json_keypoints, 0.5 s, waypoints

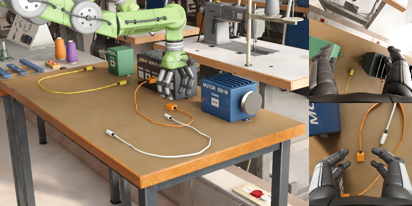R 562 -152 61, 1 1 -100, -96 -28 -2, 54, tips 18 -35 147, 18 35 147, -18 35 147, -18 -35 147. L 614 282 195, 51 8 -86, 44 -88 19, 126, tips 18 74 147, 18 -74 147, -18 -74 147, -18 74 147. Base. Camera -134 -1638 573, 36 88 -31, 92 -39 -3
{"right": {"points": [559.9, -153.3, 181.1, 596.9, -141.5, 61.7, 526.2, -162.3, 60.5], "thumb": [18.5, -34.9, 146.5], "index": [18.4, 34.8, 146.7], "middle": [-18.4, 34.9, 146.8], "ring": [-18.4, -34.9, 146.8]}, "left": {"points": [552.9, 272.6, 297.8, 646.2, 217.7, 208.3, 581.3, 345.7, 181.3], "thumb": [18.4, 74.0, 146.6], "index": [18.4, -74.1, 146.5], "middle": [-18.4, -74.1, 146.5], "ring": [-18.4, 74.1, 146.5]}, "base": [0.0, 0.0, 0.000]}

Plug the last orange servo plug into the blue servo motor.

{"right": {"points": [562.0, -154.8, 171.9, 597.4, -143.2, 52.0, 526.7, -165.7, 51.9], "thumb": [18.4, -35.1, 146.5], "index": [18.4, 34.6, 146.6], "middle": [-18.4, 35.1, 146.9], "ring": [-18.4, -35.2, 146.8]}, "left": {"points": [552.3, 272.7, 298.2, 645.6, 217.7, 208.8, 580.7, 345.8, 181.7]}, "base": [-0.1, 0.0, 0.000]}
